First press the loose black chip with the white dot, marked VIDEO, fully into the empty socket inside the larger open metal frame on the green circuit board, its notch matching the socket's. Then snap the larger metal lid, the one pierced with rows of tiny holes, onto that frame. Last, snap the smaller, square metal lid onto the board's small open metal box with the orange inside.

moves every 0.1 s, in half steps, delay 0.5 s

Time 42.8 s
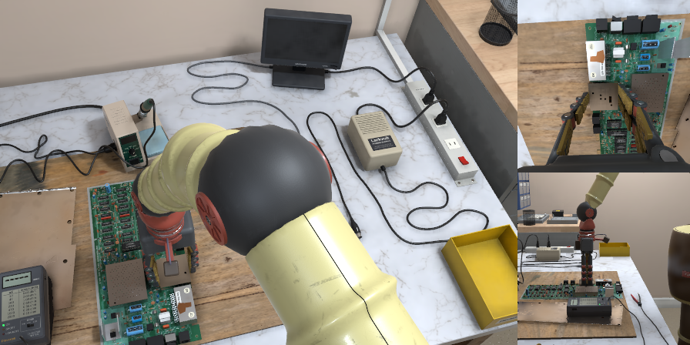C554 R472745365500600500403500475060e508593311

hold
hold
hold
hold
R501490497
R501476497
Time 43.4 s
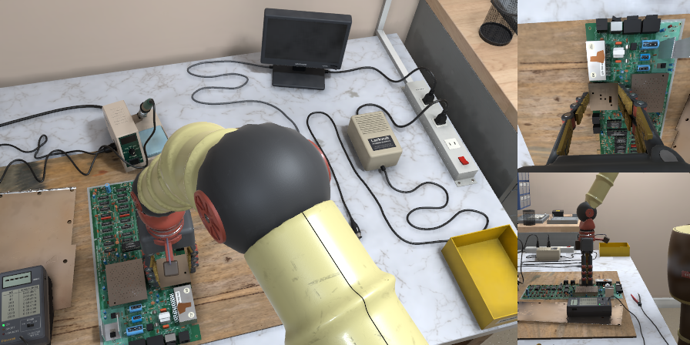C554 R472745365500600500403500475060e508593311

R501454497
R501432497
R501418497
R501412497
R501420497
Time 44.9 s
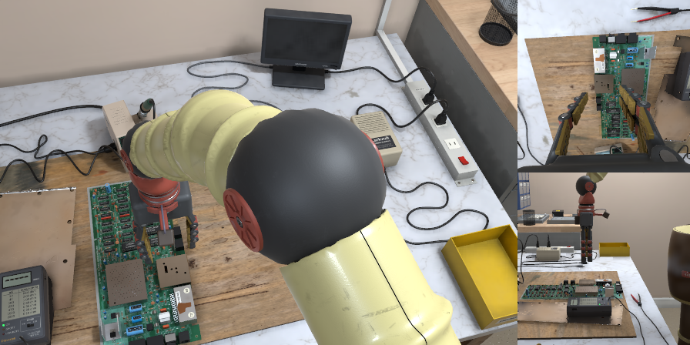C554 R472720365500600500403500475067e514578302

hold
hold
hold
hold
hold
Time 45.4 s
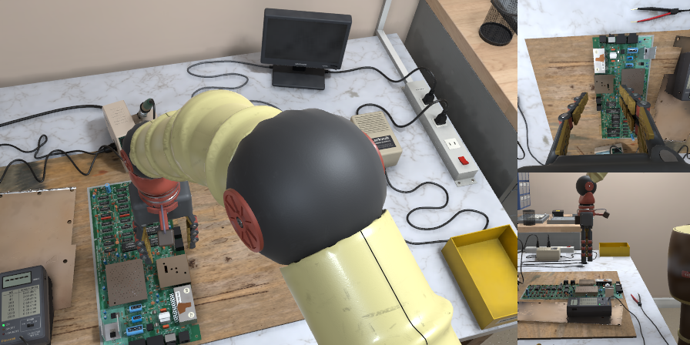C554 R472720365500600500403500475067e514578301

hold
hold
hold
hold
hold
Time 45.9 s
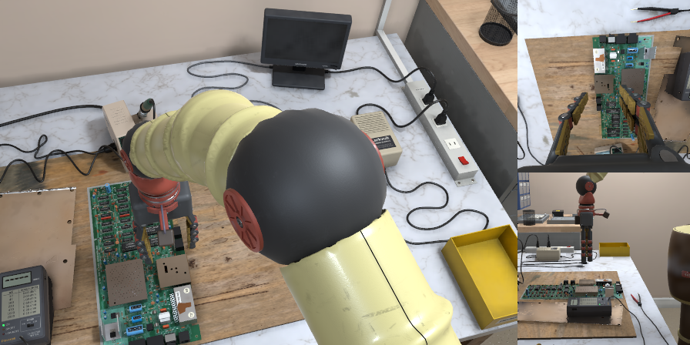C554 R472720365500600500403500475067e514578301

done
